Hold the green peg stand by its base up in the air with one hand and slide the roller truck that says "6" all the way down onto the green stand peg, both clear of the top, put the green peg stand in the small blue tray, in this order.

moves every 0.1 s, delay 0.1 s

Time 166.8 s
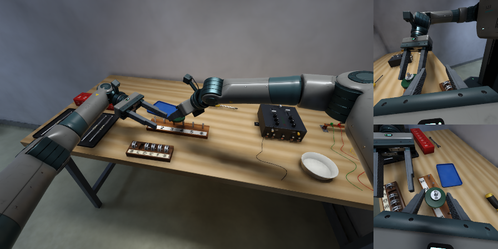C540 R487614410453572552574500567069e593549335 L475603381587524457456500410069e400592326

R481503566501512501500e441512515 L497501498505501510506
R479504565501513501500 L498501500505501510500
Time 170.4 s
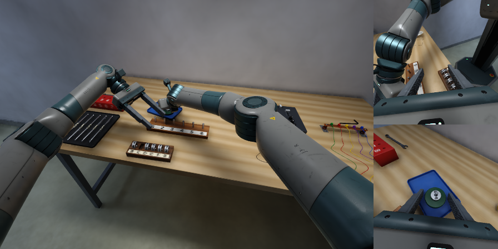C540 R473635447474571565593500538080e545568339 L471605384575553461454500411080e398581329

R503489495
R506477488500500500505
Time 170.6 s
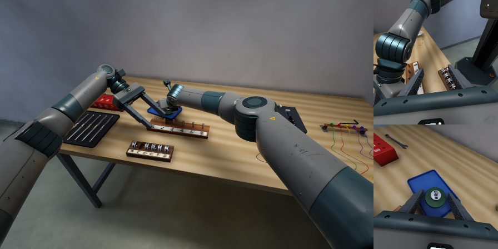C540 R473634447474571565593500538080e546567339 L471605384575553461454500411080e398581329

R509464477
R515453467500500500505e545460505 Le505499502
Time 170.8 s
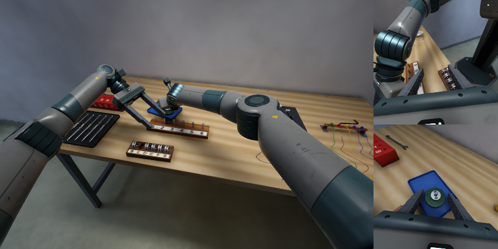C540 R473632446473571565593500538084e547566339 L471605384575553461454500411080e399581329

R518447458
R519448456
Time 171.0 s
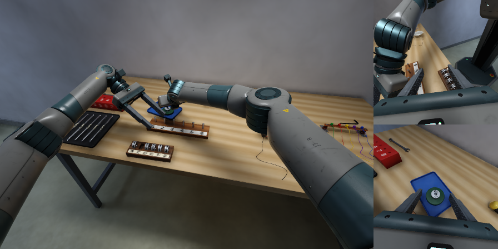C540 R476624441474571566593500538089e559556341 L471605384575553461454500411080e399581329

R517455460
R512467470
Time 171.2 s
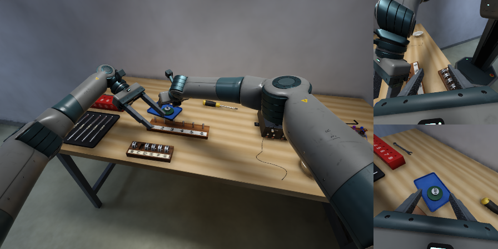C540 R478616434474570566593500538089e566550341 L471606384575553461454500411080e398582329

R507480482
hold
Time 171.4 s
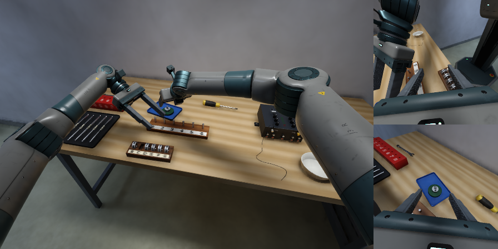C540 R480611430474570566593500538089e570547340 L471606384575553461454500411080e398582329

hold
hold
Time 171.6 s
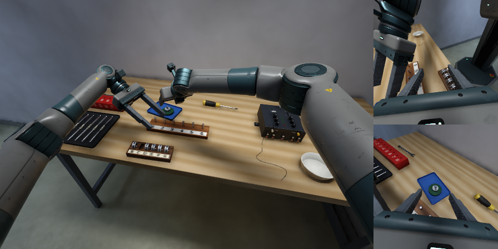C540 R480610428474571566593500538089e570547340 L471606384575553461454500411080e399582329

hold
hold
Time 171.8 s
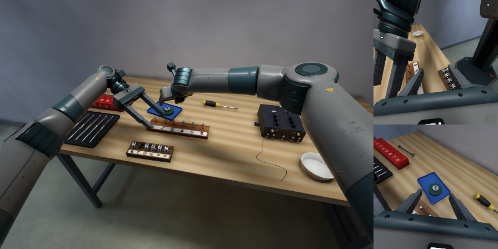C540 R480610428474571565593500538089e570547340 L471606384575553461454500411080e399582329

hold
hold
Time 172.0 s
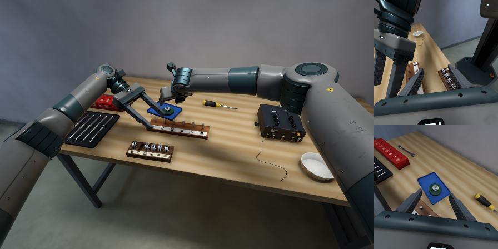C540 R480610428474571565593500538089e570546340 L471606384575553461454500411080e399582329

hold
hold
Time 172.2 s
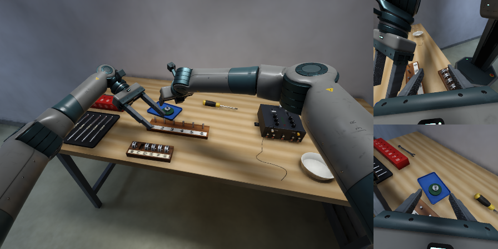C540 R480610428474571565593500538089e570546340 L471606384575553461454500411080e399582329

hold
hold
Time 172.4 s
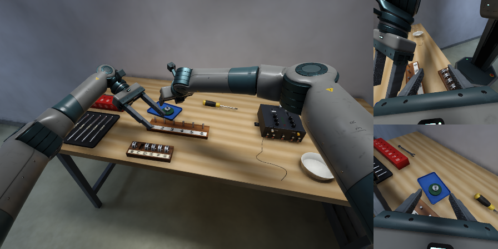C540 R480610428474571565593500538089e570546340 L471606384575553461454500411080e399582329

done
